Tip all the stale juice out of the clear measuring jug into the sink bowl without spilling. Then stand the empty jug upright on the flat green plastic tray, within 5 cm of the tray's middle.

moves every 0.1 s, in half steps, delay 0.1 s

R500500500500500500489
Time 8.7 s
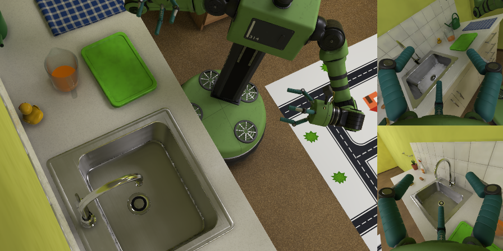C567 R510793451480507402410460516102e496853517 L621827406402507520520498598102e700879431

R489508494500500496500
R474522486500500491481
R450548476501504480500
R425574467504506471491
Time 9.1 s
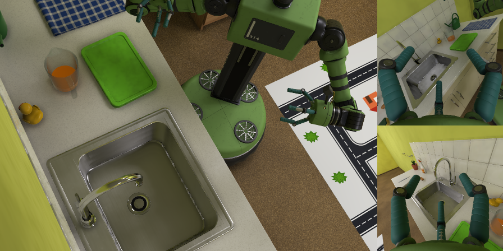C567 R507796450480508402408464516082e496856516 L621827406402507520520498598102e700879431

R411596467508512464500
R408608474512518461492
R412616483517524459500
R415620489523530458491
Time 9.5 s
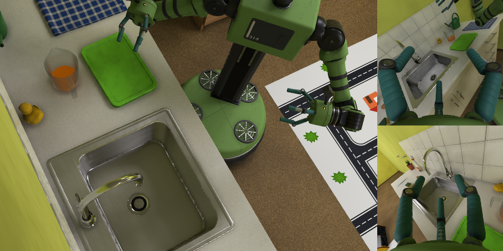C567 R491814444475519405404485522066e503870514 L621827406402507520519498598102e700879431

R419624495527538458500
R421624499531544460491
R427622502531548462500
R433616503534550466492
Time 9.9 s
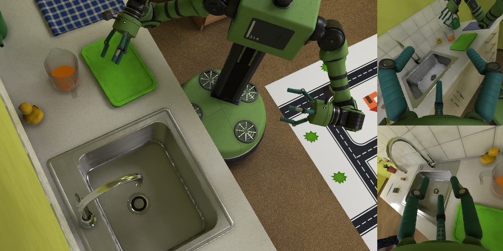C567 R474840443460546421412506548048e508876518 L621827406402507520519498598102e700879431

R440608502535552469500
R444598500536554471500e468452513
R450586496533552477500e458430519
R457572495529546484500e455418517
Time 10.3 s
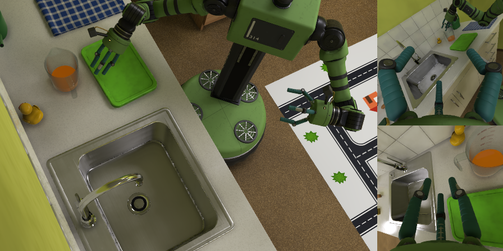C567 R463859443449570450435507576040e503869520 L621827406402507520519498598102e700878431

R467552494524534490500e461426504
R478534495517524493500e472442497
R488518498509514496500e484462496
R496508500
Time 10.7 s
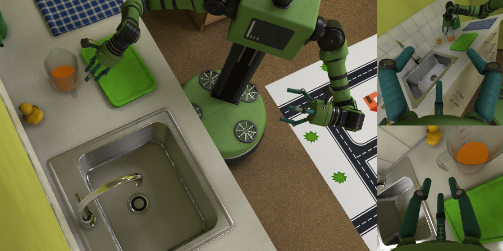C567 R458867442445578469451500587040e498857520 L621827406402507520519498598102e700878431

hold
hold
R489514494
R477532488
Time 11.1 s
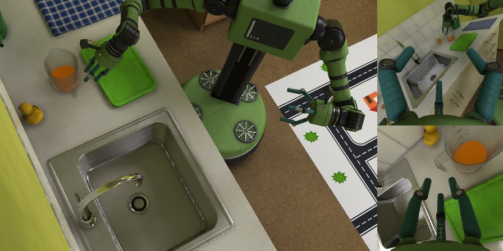C567 R458868442445578469451500587040e497857520 L621827406402507520520498598102e700878431

R461554479500498500500
R452568475500496500500
R449574473
R451570474
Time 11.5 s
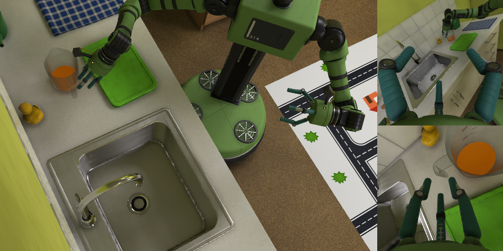C567 R451878438446578469450500587040e498858520 L621827406402507520519498598102e700878431

R459558476
R466548479
R476534485
R484522492499500502492
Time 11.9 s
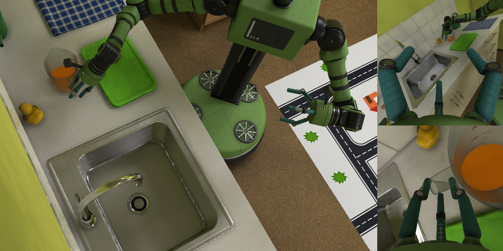C567 R443889434446578469450500586040e499861515 L621827406402507520519498598102e700878431

R490510497
R495504502
hold
hold
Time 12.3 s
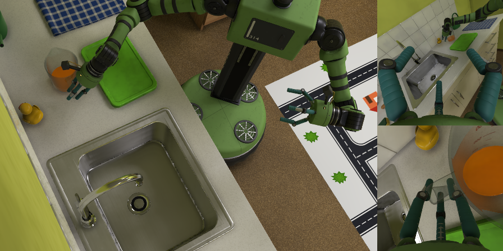C567 R441891434445578468450500586032e499862515 L621827406402507520519498598102e700878431

hold
R500500500500500500468
hold
hold
hold
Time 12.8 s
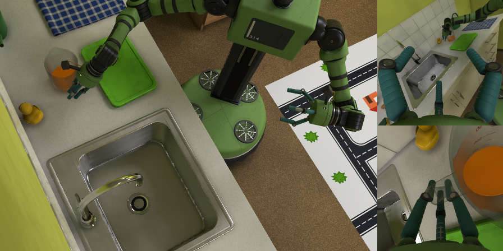C567 R441890433445577468450500586017e499862515 L621827406402507520520498598102e700878431

hold
R498504499
hold
hold
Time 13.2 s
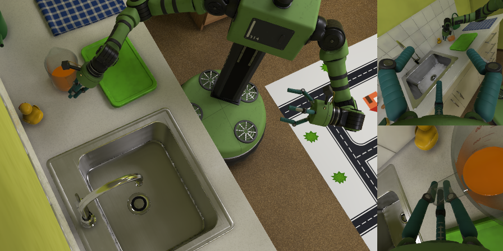C567 R441890434445578470450498587016e499861514 L621827406402507520520498598102e700878431

R498486499
R501468498496498498500
R517448489498492499500
R540438476502482501500
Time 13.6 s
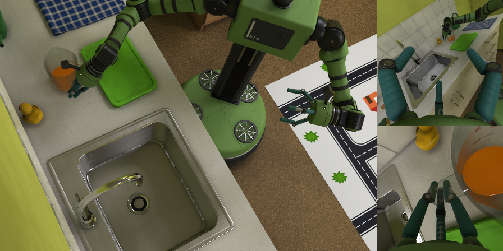C567 R441888433447578467449501586016e498860515 L621827406402507520520498598102e700879431

R572444459503470504500
R595462444501462503500
R607482435502460501500
R609490431500462500500e504516471
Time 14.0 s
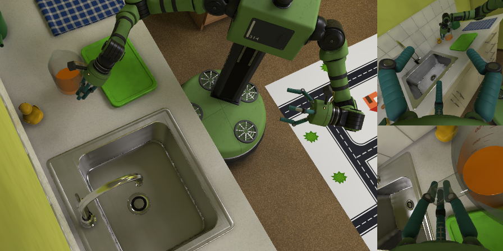C567 R453880427452578459436501577016e497858514 L621827406402507520520498598102e700878431

R611490432499462497500e507522465
R614488434496462495500
R614482438495464493500
R615482441495466493500
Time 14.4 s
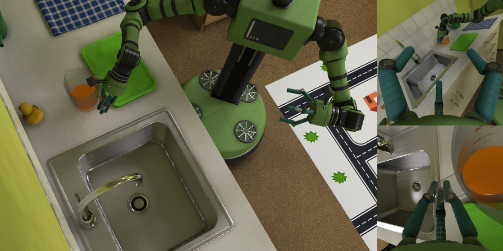C567 R473878414465578448419503559016e498861508 L621827406402507520520498598102e700879430

R615480441494468490500
R615480441493468487500
R616476444494468486500
R617476446494468486500
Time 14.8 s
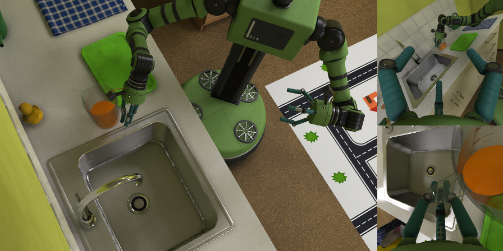C567 R497875401486577438408514538016e501865496 L621827406402507520519498598102e700879431

R618474449495470484500
R618476452494470481500e531516433
R618476452495472479500e537518431
R620476453496472478500
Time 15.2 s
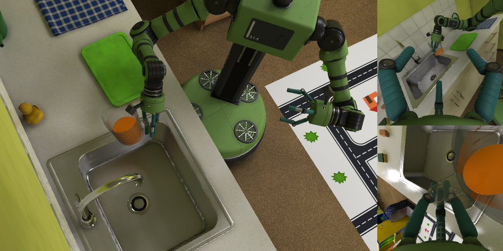C567 R520870391508575435405526518016e507868483 L621827406402507520519498598102e700879431

R621476456497474476500
R620478457497474476500
R622480458499474472500
R619478459500476470500
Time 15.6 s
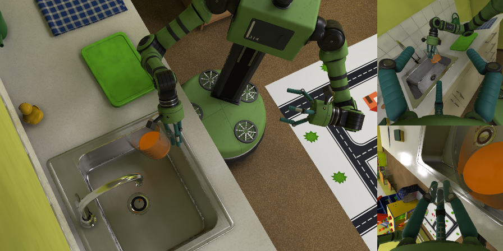C567 R542867382532571437410543501016e515870471 L621827406402507520519498598102e700879430

R607480464502478471500
R590482471501482473500
R562486481502486479500e537506470
R537486490501492485500
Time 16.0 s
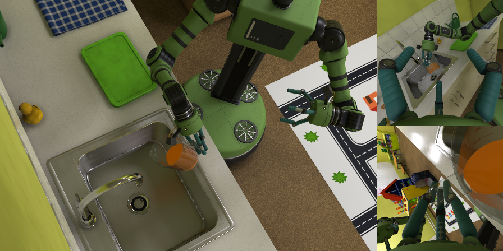C567 R562864375554563444420560490016e523870462 L621827406402507520519498598102e700879430

R515492497502496492500
R504496500499498497500
hold
hold
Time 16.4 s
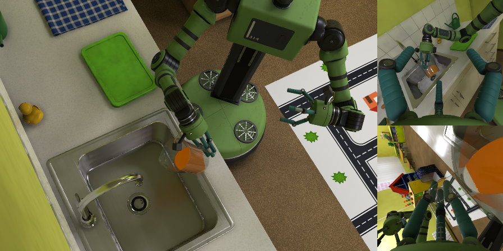C567 R565862374559560446424564488016e525871461 L621827406402507520519498598102e700879431

R496494498500502496500
R491488495503504486500
R484484492503504472500
R476482490504506466500
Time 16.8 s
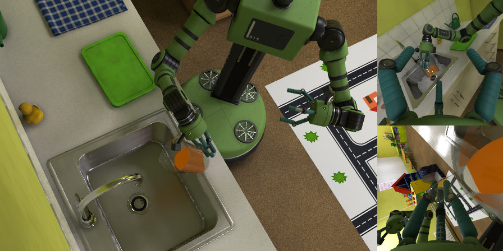C567 R565862374561557446427567489016e525871461 L621827406402507520520498598102e700879430

R470484489505506462500
R467486489504506463500
R468492492503506468500
R472494492503506472500
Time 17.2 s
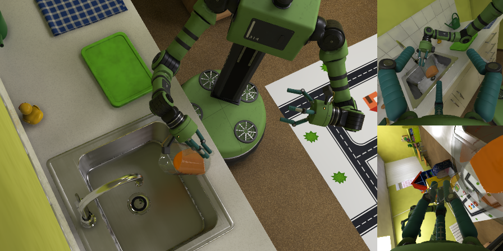C567 R559859372572543445445583493016e526873461 L621827406402507520520498598102e700879431

R474496493502504474500
R476496494501504478500
R478498495501504480500
R480500496502504483500
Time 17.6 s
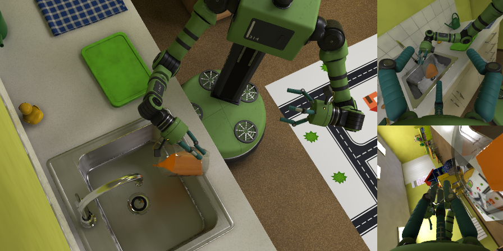C567 R554858370577529443462593496016e526874462 L621827406402507520520498598102e700879430

R479500498502502483500
R479500498500502482500
R477498497501502480500
R477496497501504480500
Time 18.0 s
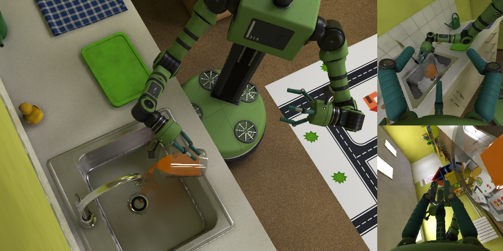C567 R550859369579521442472596498016e527875463 L621827406402507520520498598102e700879430

R475494496500504482500
R474492498500504482500
R474488498500502482500
R474486498501502480500
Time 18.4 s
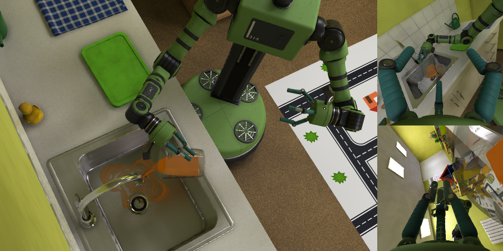C567 R546858368580512441485599499016e527875463 L621827406402507520520498598102e700879430

R472486497501502480500
R468488497502504479500
R459484496501504473500
R449484498500506466500
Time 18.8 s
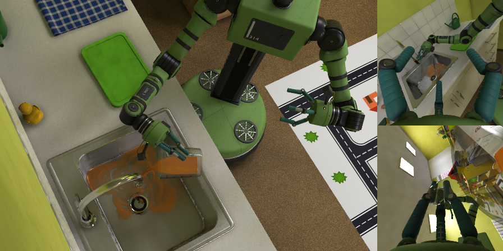C567 R539855368579500439500600500016e526873462 L621827406402507520519498598102e700879431

R443484497500506462500
R442486499502506462500
R449490498501504469500
R457494500501504473500
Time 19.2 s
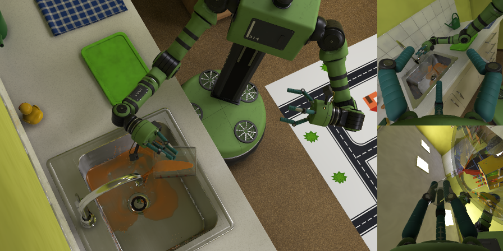C567 R529852367575482437524597500015e526871460 L621827406402507520519498598102e700879431

R469496499500504479500
R479498500500502487500
R489498499499502493500
R496498500
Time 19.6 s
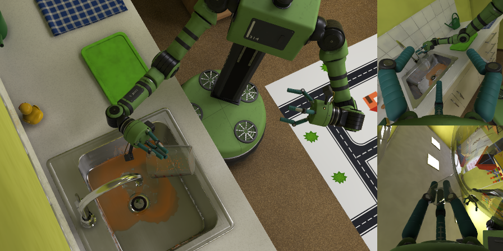C567 R523852367571473435535594499015e525870460 L621827406402507520520498598102e700879431

hold
hold
hold
hold
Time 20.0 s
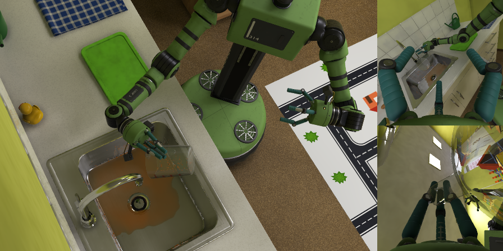C567 R523852367571472435536593499015e525870460 L621827406402507520520498598102e700879431

R511500501500498504500e507502495
R524502501500498513500
R543504500500496525500
R556508500500494534500
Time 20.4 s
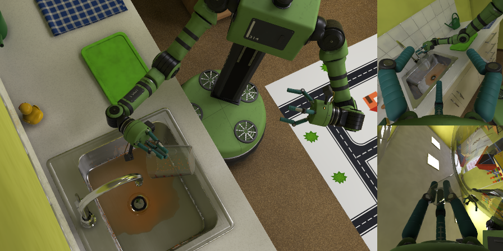C567 R525852367573476436530595499015e526871460 L621827406402507520520498598102e700879431

R562512503500494538500
R563516504499494540500
R562518506499494540500
R562518506498492542500
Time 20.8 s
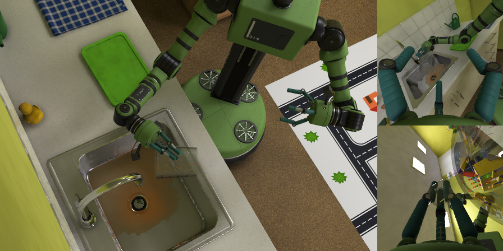C567 R535854367578493438509600500015e527873461 L621827406402507520520498598102e700879431

R559516509498492542500
R555514511498494542500
R545510517496494541500
R530504525496492541500e490496506
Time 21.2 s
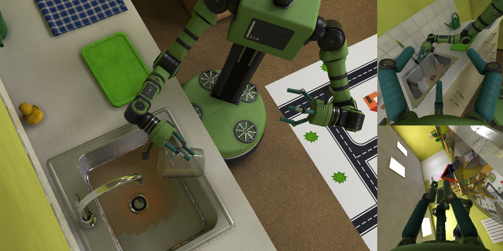C567 R548858369579517442478597499015e526875463 L621827406402507520520498598102e700879431

R495498547495488538500
R461494570495486538500
R434494590496484537500
R429494600495484536500
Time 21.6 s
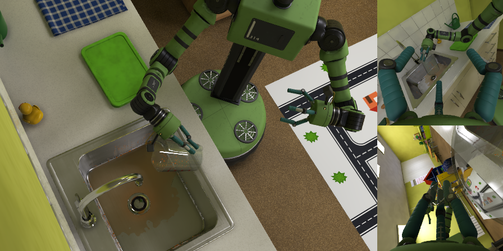C567 R546858379576536446454588494015e519872468 L621827406402507520520498598102e700879431

R430498606494486537500
R437502607491486538500e452492570
R442504610491486538500e458496575
R445510611491488538500e452488595
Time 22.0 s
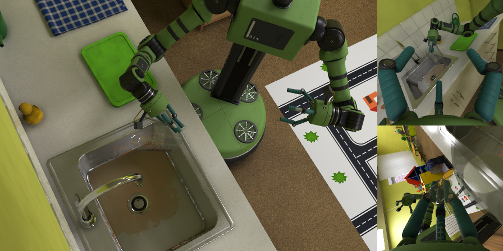C567 R533858398570552451435574485015e509871481 L621827406402507520520498598102e700879431

R449516613490490540500e450482616
R452520615490492540500e460484622
R456524617491494538500e481498617
R458528613491496538500e502514607
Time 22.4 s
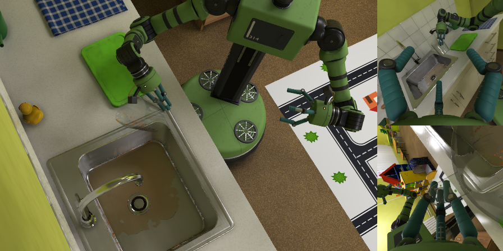C567 R524861419557565450419554477015e502869503 L621827406402507520520498598102e700879430

R461534613491500538500e517520613
R462538611491502538500e526516622
R462540614491504538500e537512631
R463542612491504538500e554520624
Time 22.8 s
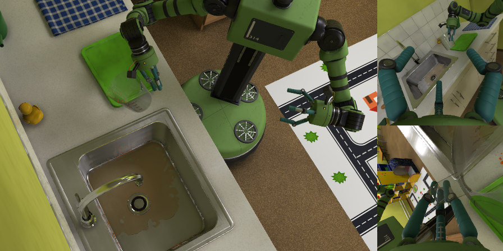C567 R517868440540574445408531475015e507873525 L621827406402507520520498598102e700879431

R466542607492508536500e569522618
R467540600493510535500e582528602
R467536591496514529500e584518594
R469532581497516523500e583514578
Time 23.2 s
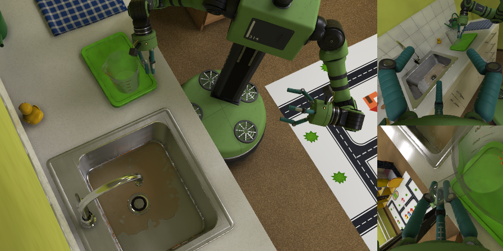C567 R511874458522577440403511478015e517877541 L621827406402507520520498598102e700879430

R468530569499520515500
R471530555501520507500
R478534533501516503500
R488536514
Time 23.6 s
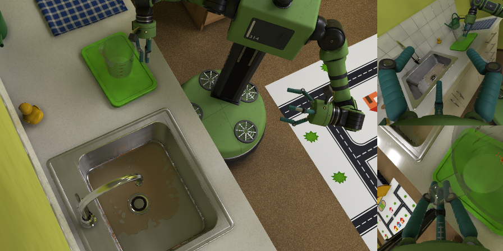C567 R506880471507577437401500489015e532880553 L621827407402507520520498598102e700878431

R495532504
R499520502
R500510500
hold
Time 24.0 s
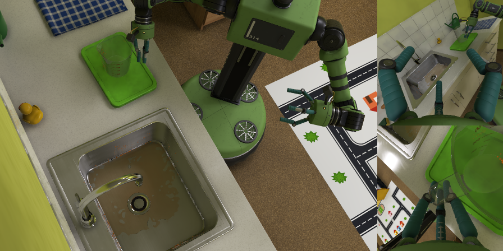C567 R504886473503578437400498492015e537882554 L621827406402507520520498598102e700878431

hold
hold
R498500499500500500500
hold
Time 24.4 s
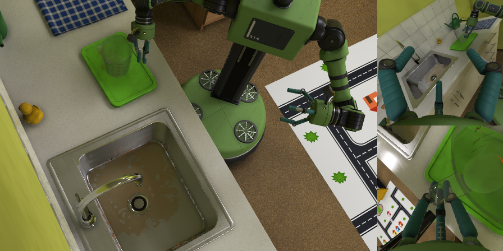C567 R504886473503578437400498492015e537882554 L621827406402507520520498598102e700878431

hold
hold
R500500500
hold
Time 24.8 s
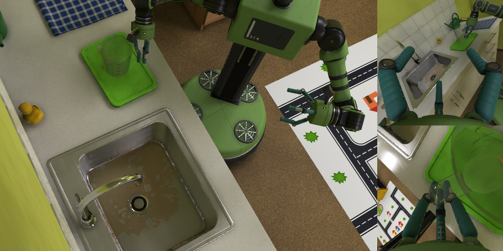C567 R504886473503578437400498492015e537882554 L621827406402507520520498598102e700878431

hold
hold
R500500500500500500522
hold
